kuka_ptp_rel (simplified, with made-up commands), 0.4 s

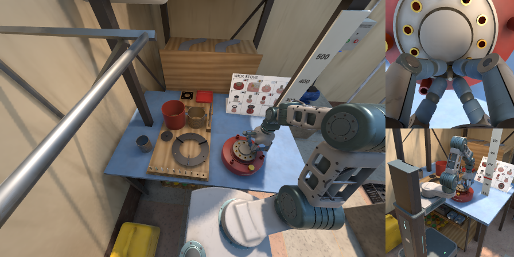R joints 72 -77 16 123 0 41 41, 431 -132 128, 0 0 -100, 80 -59 0, 19, tips 0 -19 158, 19 0 158, 0 19 158, -19 0 157. Torso joints 589. Base. Head 7 53. Camera 14 172 793, 60 7 -79, 12 -99 0

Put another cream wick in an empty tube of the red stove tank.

PTP_REL {A1 -0.05, A2 0.03, A3 -0.99, A4 -0.10, A5 0.02, A6 1.07, A7 0.01}
GRIP(18.1)
